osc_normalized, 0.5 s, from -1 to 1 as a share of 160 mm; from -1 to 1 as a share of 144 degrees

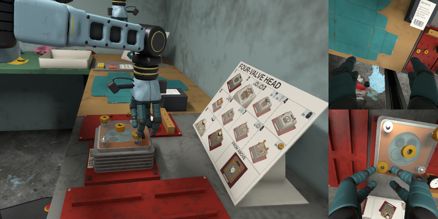R 392 -434 930, 0 0 -100, 15 99 0, 30, tips 18 -23 131, 19 23 131, -19 22 131, -19 -23 131. L 518 134 1090, 0 0 -100, 0 -100 0, 112, tips 19 66 131, 19 -66 131, -19 -66 131, -19 66 131. Base. Camera 155 -934 1213, 47 80 -38, 87 -48 7

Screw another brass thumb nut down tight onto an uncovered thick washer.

[0.022, 0.051, 0.037, 0.001, 0.000, 0.017, 0.54, 0.000, 0.025, 0.000, 0.000, -0.023, 0.000, 0.000, -0.027, 0.000, 0.000, 0.023, 0.001, 0.000, 0.000, 0.000, 0.000, 0.000, 0.000, -1.00, 0.000, 0.000, 0.000, 0.000, 0.000, 0.000, 0.000, 0.000, 0.000, 0.000, 0.000, 0.000, 0.000, 0.000, 0.000]
